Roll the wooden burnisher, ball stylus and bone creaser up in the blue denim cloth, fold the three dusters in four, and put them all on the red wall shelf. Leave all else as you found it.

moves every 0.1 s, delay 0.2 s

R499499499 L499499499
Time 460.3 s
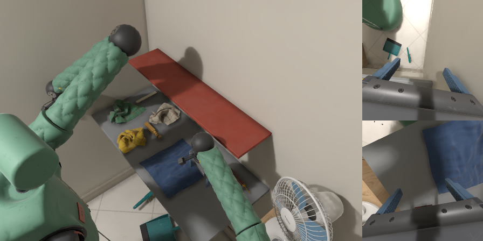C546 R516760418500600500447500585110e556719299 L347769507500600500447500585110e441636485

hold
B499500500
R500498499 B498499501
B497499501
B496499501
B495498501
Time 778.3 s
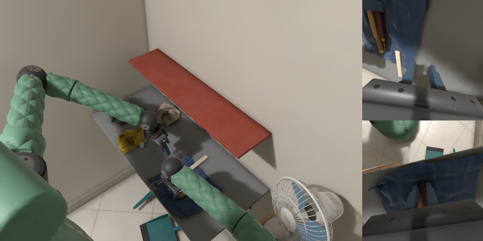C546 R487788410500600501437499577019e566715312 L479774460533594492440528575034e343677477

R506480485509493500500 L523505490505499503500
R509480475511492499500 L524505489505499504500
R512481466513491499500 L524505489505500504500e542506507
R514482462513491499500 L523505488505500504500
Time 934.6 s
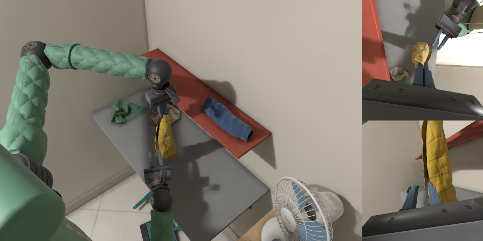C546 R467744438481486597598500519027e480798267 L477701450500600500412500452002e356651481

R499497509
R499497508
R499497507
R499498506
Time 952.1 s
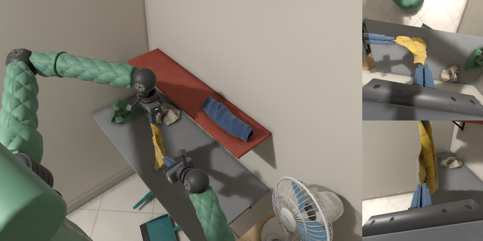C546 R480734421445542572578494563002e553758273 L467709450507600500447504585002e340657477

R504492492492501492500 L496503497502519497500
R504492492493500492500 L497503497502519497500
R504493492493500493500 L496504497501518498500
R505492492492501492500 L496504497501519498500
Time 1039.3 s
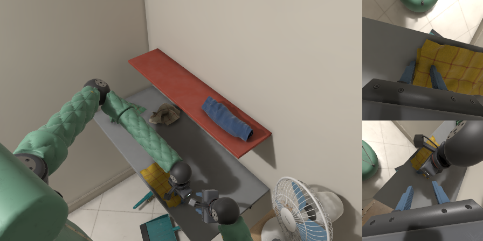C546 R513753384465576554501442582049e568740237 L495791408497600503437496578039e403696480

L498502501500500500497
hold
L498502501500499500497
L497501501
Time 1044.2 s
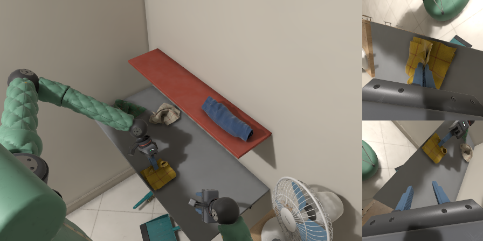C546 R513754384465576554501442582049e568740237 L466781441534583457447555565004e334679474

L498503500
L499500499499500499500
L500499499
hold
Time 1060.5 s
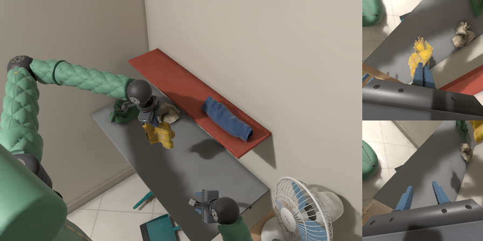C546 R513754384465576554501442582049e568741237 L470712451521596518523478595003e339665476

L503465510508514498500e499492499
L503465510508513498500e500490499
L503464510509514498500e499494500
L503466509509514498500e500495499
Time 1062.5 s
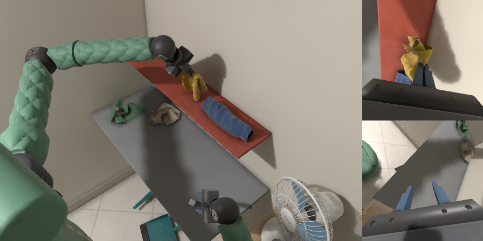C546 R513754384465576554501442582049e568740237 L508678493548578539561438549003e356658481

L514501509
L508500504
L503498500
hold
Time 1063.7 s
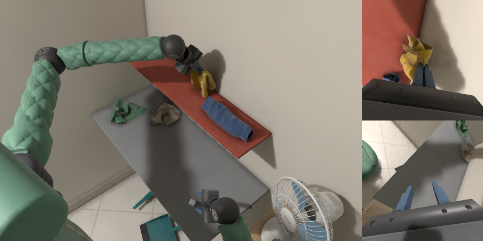C546 R513754384465576554501442582049e568740237 L516680499550577540560436548003e364659483

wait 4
L501498499
L503499501501500499500
L506499503
L509500506501500499500
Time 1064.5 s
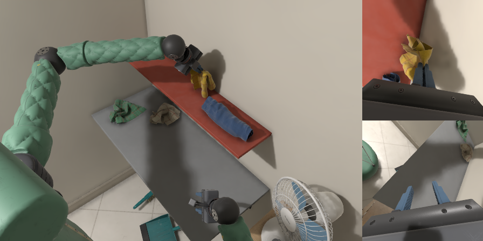C546 R513754384465576554501442582049e568740237 L516680500550577540560436548003e364659483

L509501505501500499500
L506504503502500498500e508500501
L500506498502500497500
L494506493502500497500
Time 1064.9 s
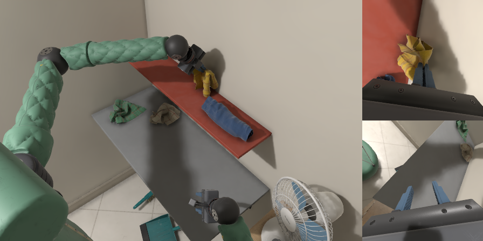C546 R513754384465576554501442582049e568740237 L520681502551576541559434548003e367659483

L489508490502500497500
L488509489503500497500
L487510489503501496500
L488509490503501496500
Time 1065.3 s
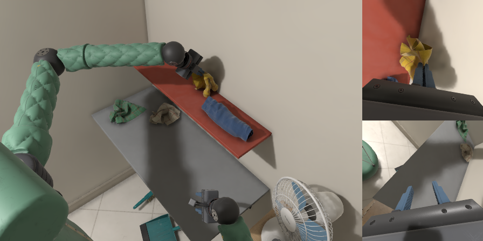C546 R513753384465576554501442582049e568740237 L517685500554572544556430546003e363660483

L488509490503500496500
L489510489503500496500
L489511489503500496500
L490511490503500496500
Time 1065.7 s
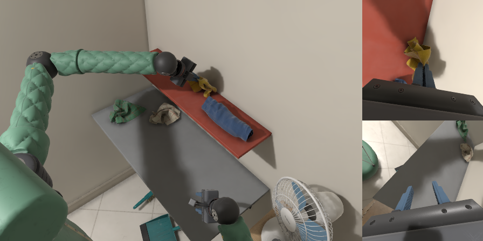C546 R513754384465576554501442582049e568740237 L512690496558567546552426542003e356663481

L490512491504500496500
L491512491504500496500
L490513491503500496500
L491513492503500496500
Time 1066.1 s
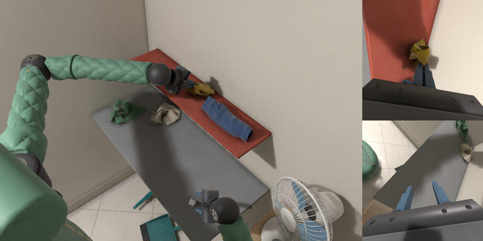C546 R513754384465576554501442582049e568740237 L508695493562561550548421538003e350666480

L491513492504500495500
L492513492504500495500
L492512493503500496500
L494511493502500497500
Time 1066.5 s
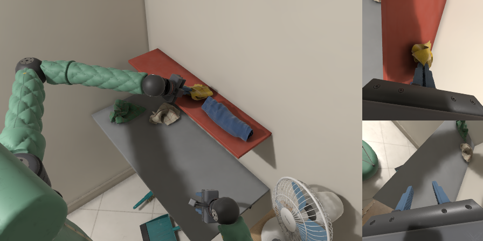C546 R513754384465576554501442582049e568740237 L504701490565554553542416534003e344668478

L494509494502500498500
L495506495
L497503496
L498501497
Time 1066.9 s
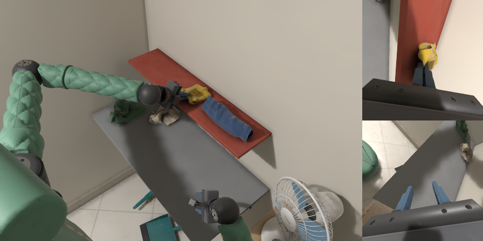C546 R513754384465576554501442582049e568740237 L502706488567550554539414532003e341670477

hold
hold
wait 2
L500497498501500499510
L499496498501500499506
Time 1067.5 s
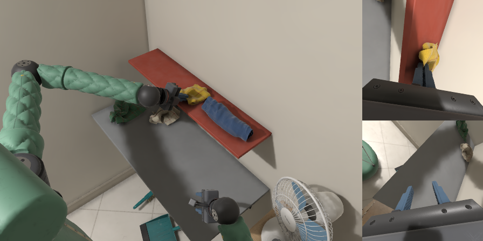C546 R513754384465576554501442582049e568740237 L501707487567550554539414532003e340670477

L498496497500500500511
L496496496
L494496494500500500507
L491496492
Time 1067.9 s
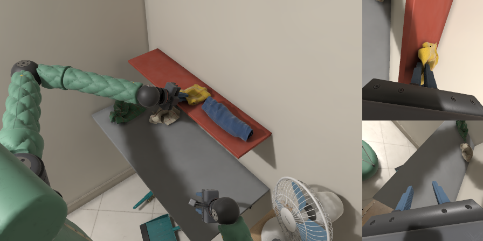C546 R513754384465576554501442582049e568740237 L501707487567550554539413532014e340670477

L489496490
L488496489
L488495489500500501504
L488493489499500501500
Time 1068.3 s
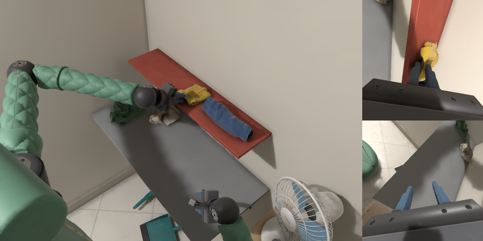C546 R513754384465576554501442582049e568740237 L497706484568550554538413531015e337670475

L487490488498500502505
L487489489498500503500
L489488490498500503500
L493491492498501502500
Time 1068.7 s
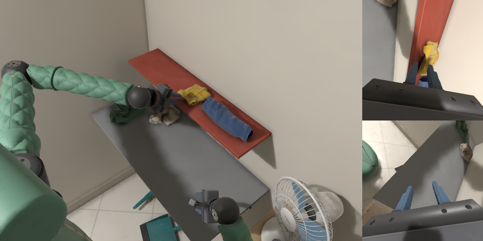C546 R513754384465576554501442582049e568740237 L492703480566552554540415533024e332669474

L496494495
L498497498500500501500
hold
hold
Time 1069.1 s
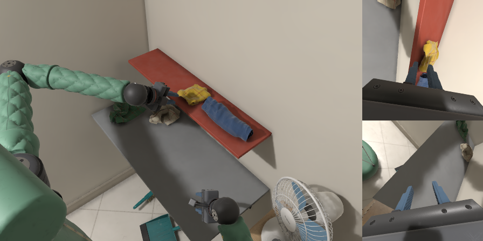C546 R513754384465576554501442582049e568740237 L489701478565555552543416535024e330668473

L497499498499499500500
L494500497497498500500
L488504495494496501500
L483507494491495502500
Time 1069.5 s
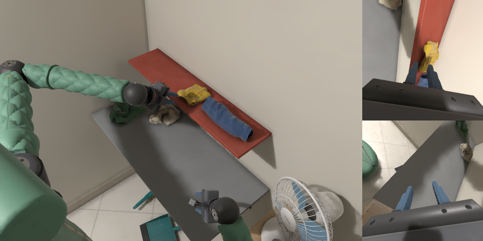C546 R513754384465576554501442582049e568740237 L489701478565556552543417536024e330668472

L479509493488493502500
L477510493487492502500
L476512494486491502500
L478514496487491501500
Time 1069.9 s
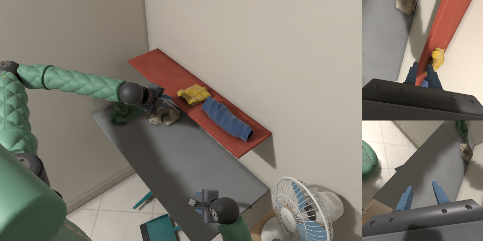C546 R513754384465576554501442582049e568740237 L481705476559564549541424551024e326667471

L482517500488490500500
L486519504489489499503
L488521507489488498500
L489521507489488498505
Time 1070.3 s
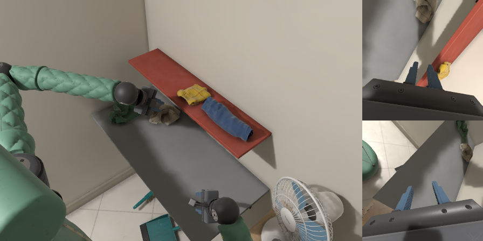C546 R513754384465576554501442582049e568740237 L473712475552573544533435569024e320666467

L489521507490488498500
L489521507490488498500
L488521507490488498500
L489521507490488498503
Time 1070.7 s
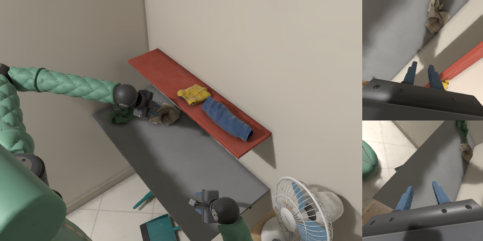C546 R513754384465576554501442582049e568740237 L468721479548578541517446583029e317667466

L489522507490487497500
L490522508490487497500
L490522508490488498500
L492521509490488498500
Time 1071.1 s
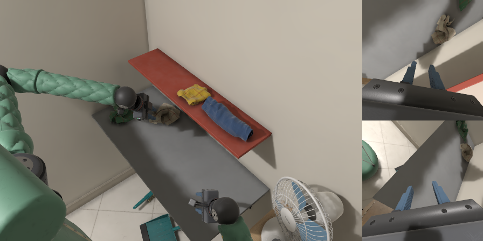C546 R513754384465576554501442582049e568740237 L464731482544582537499459591032e315667465

L495522512491487497500
L499523514492486497500
L501524516493486497500
L503524517493486497500
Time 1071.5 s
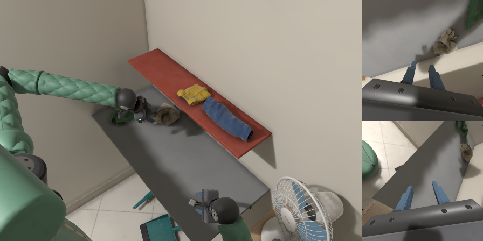C546 R513754384465576554501442582049e568740237 L461741488541585533480473594032e315667465

L503523517493486496500
L503523517493486496500e517505510
L502523517493486497500
L503523518494486497500
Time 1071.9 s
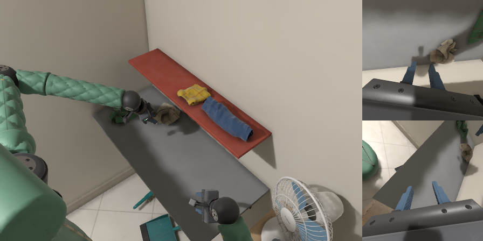C546 R513754384465576554501442582049e568740237 L462752495538587532460484590032e319670467

L503524517494487497500
L505523517494488497500
L508520517496491498500
L512519517498495499500
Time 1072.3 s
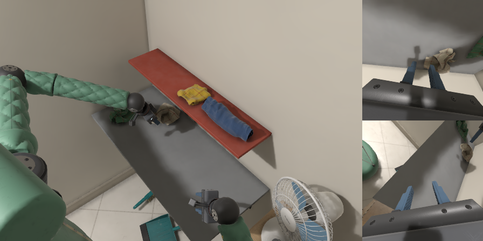C546 R513754384465576554501442582049e568740237 L463763503536588531443495582032e325672470

L515517517e526508511
L516516517e528508511
L515514516e527507510
L513513513e524509508
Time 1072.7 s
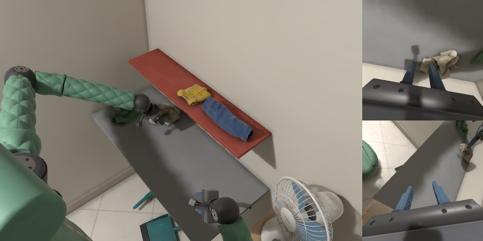C546 R513754384465576554501442582049e568740237 L469772511535588530437498578032e333675473

L509508509
L505505505
hold
hold
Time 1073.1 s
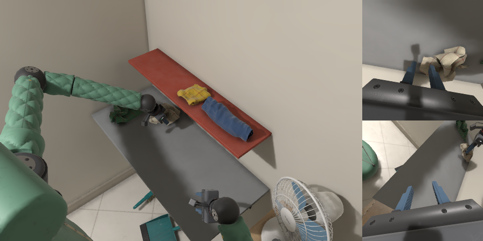C546 R513754384465576554501442582049e568740237 L474777517535588531437498578032e340677476

hold
L501499500
L501501501
L503504503500499499500
L504507505
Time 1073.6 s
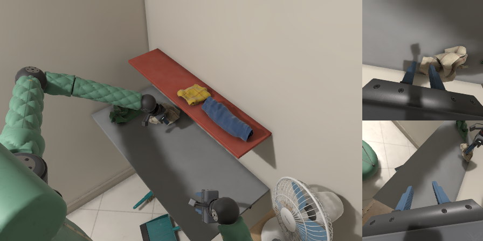C546 R513754384465576554501442582049e568740237 L474778517535588531437498578032e341678476

L505508507
L505509508500500500497
L505509507
L505509504
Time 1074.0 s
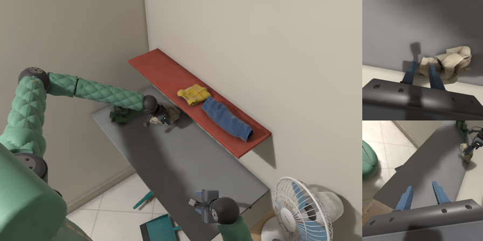C546 R513754384465576554501442582049e568740237 L476781520536588531437499578032e344679477

L503508503
L501507501
L500504500
L500501499
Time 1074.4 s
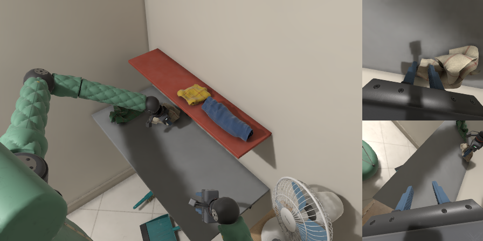C546 R513754384465576554501442582049e568740237 L478786522536588531437499578029e347681478

hold
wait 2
L500499499
L500501499
L500502499
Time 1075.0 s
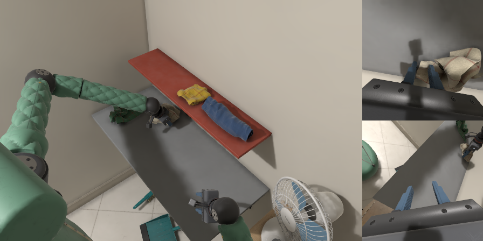C546 R513754384465576554501442582049e568740237 L478787523536588531437499578029e348682478

L500503498
L500503498
L500503498
L500498499
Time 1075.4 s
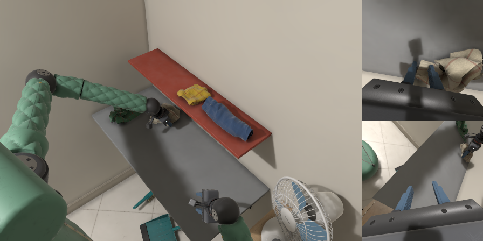C546 R513754384465576554501442582049e568740237 L478789523536588531437499578029e348683478

hold
L500498499
hold
hold
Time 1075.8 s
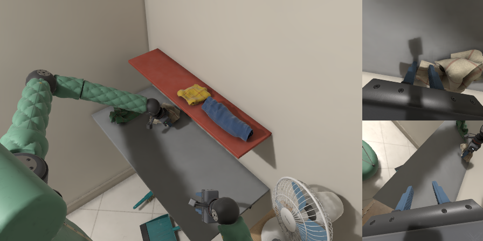C546 R513754384465576554501442582049e568740237 L478789523536588531437499578029e349683478

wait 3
L500499499500500500497
hold
L499499500501500500493
L498500501
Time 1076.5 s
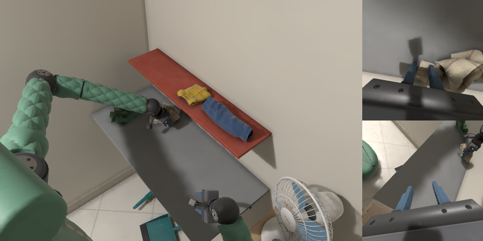C546 R513754384465576554501442582049e568740237 L478789523536588531437499578029e349683478

L498499501501500501495
L498500501
L499500500500500500497
L498500500501500500500
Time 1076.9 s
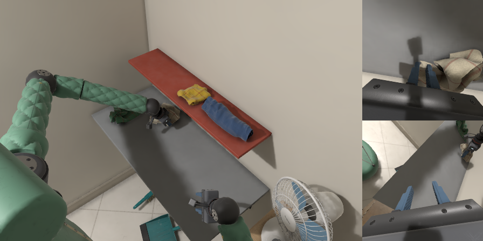C546 R513754384465576554501442582049e568740237 L478789524535588532437498578017e349683478

L498500500501500501496
L498500501
L499500501500500501497
L498500501
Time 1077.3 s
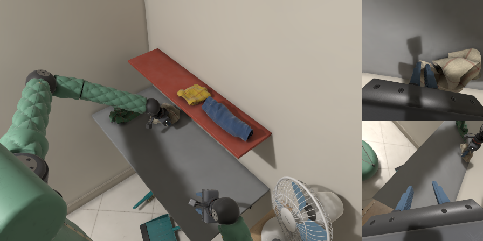C546 R513754384465576554501442582049e568740237 L477789524535588533437496578010e349683478

L498500500501500500497
L497500501
L498500501501500501500
L498500501
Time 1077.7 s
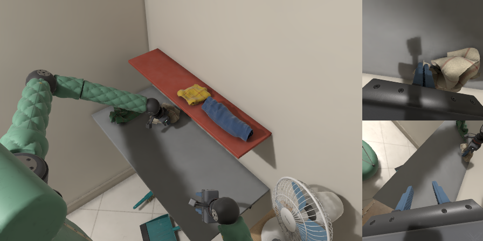C546 R513754384465576554501442582049e568740237 L477789525535588533437496578002e349683478

hold
L498500500
hold
hold
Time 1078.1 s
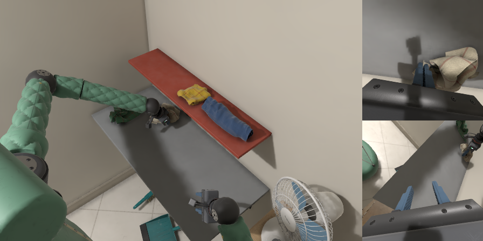C546 R513754384465576554501442582049e568740237 L476789525534588533437495578002e348683478

L499498499
R499499499500500501500 L498496497
R499498500500501503500 L497490493499500500500
R499498500500502505500 L495484488498501500500
R499498500500503507500 L492479480498504501500
R499498501500504509497 L489476473499506502500
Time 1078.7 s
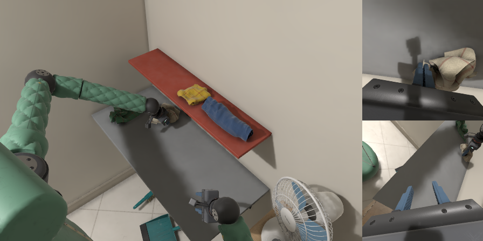C546 R513754385464576554503443582049e568741237 L476788524534588533437495578002e347682478

R499498501500504510500 L487474466500508504500
R499498501500504510500 L486475463500509505500
R500498502500504510500 L486474461500510506500
R499499502499504510500 L488474464500511506500
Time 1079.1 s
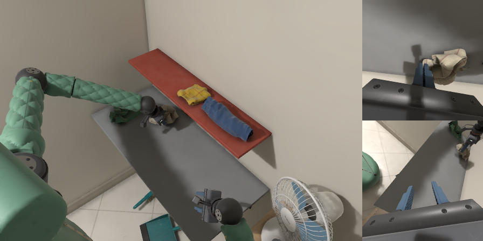C546 R513753385458571556514444582046e566743235 L472779514534590529443494582002e339678476

R499498502499504510500 L492474466500513506500
R500497502500504510496 L495473468500514506500
R500498501500504510500 L496471469499515506500
R499498501500504510495 L497472471499515506500
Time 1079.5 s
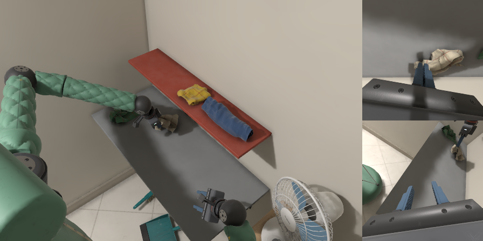C546 R512753387451565558526448581046e564746234 L467769499530592524458490590002e332675473

R499497502500504510500 L498472471499516507500
R500498502500504510500 L498472470500516507500
R500498502500504510500 L497472470499516507500
R499497501500504510497 L497471470499515506500
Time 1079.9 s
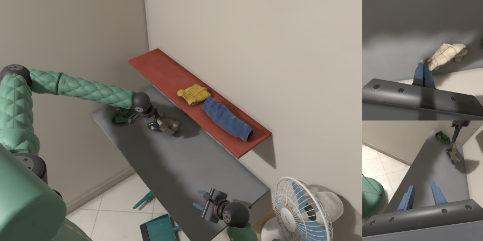C546 R512752388445558560538453580041e561749233 L466758487526595517480488597002e330672472

R499497501500505510500 L499471472499515506500
R500498502499505510500 L500471473499516506500e509496505
R500498502499504510500 L502468474499517505500e512493506
R500497502500504510497 L504468476499516504500e512496505
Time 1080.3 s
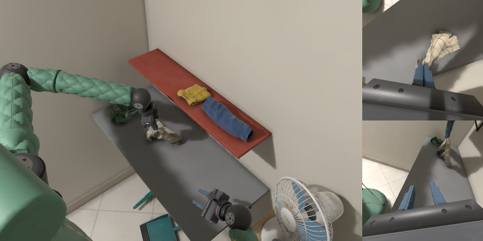C546 R512752389441550564550460577038e558752232 L465746475521597511503488599002e330670472

R499498502500504510500 L505467477498516503500e513496506
R500497502500504510500 L504468477498516503500
R500497502500504510500 L504466477498516503500
R500497501500504510497 L505467477498516503500
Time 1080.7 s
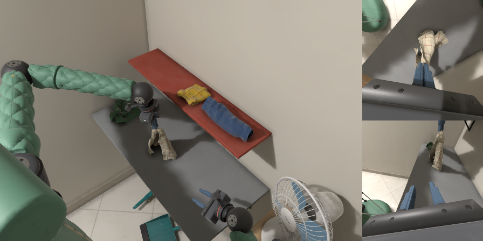C546 R512751390438542567560469574035e555756231 L467734465517599504527491596002e333668474

R500497502500504509500 L506466477498517503500
R500498502500504510500 L506467478498516503500
R501498502500504510500 L506467480498515502500
R501497501500504510500 L506469482498514502500
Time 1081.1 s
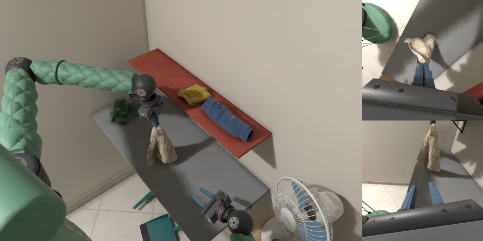C546 R512750392437533570567479571032e552759230 L469720456513599498549495587002e338666476

R500497501500504510500 L506469484499513501500
R499497502500504510496 L507469485499513500500
R500497502500504509500 L507472487498512500500
R501498501499504508500 L506474488498511500500
